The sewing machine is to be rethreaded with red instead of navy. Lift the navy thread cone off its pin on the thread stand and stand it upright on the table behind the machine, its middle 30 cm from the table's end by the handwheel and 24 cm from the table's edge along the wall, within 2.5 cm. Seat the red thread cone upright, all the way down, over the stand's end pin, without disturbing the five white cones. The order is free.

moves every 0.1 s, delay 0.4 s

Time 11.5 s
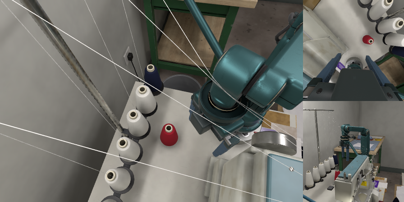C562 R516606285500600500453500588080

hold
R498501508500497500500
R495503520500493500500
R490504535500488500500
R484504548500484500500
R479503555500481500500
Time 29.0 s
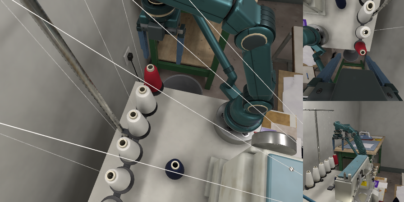C562 R494603339500600500404500529080

hold
hold
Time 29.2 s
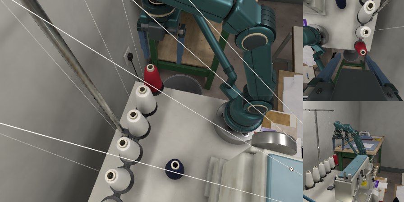C562 R494603339500600500404500529080

hold
hold
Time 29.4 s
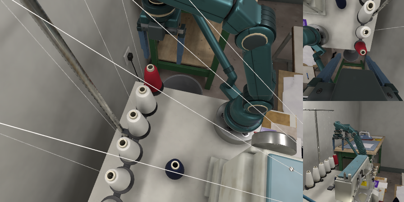C562 R494603339500600500404500529080

hold
hold
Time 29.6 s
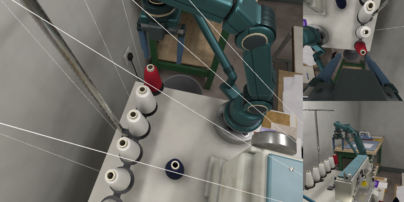C562 R494603339500600500404500529080

done
